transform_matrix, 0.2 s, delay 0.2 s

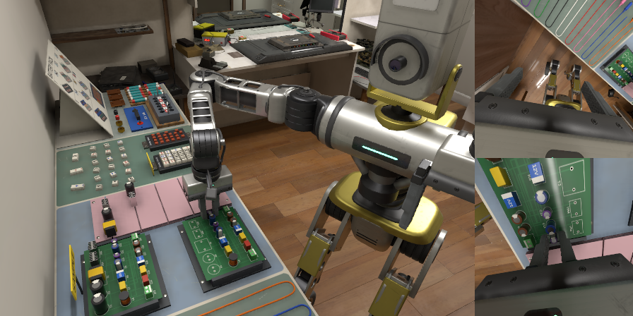R 315 -307 33, 0 0 -100, 91 -42 0, 20. L 361 180 327, 0 0 -100, 0 -100 0, 110. Base. Camera 742 162 639, -62 -54 -57, -66 75 0
right matrix: 0.422 0.906 -0.004 0.315 0.906 -0.422 -0.004 -0.307 -0.005 -0.002 -1.000 0.033; gripper: 0.020
left matrix: 1.000 0.001 -0.001 0.361 0.001 -1.000 -0.003 0.180 -0.001 0.003 -1.000 0.327; gripper: 0.110
base: 0.000 0.000 0.000

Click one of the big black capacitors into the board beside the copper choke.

right matrix: 0.423 0.906 -0.003 0.329 0.906 -0.423 -0.003 -0.353 -0.004 -0.001 -1.000 0.074; gripper: 0.028
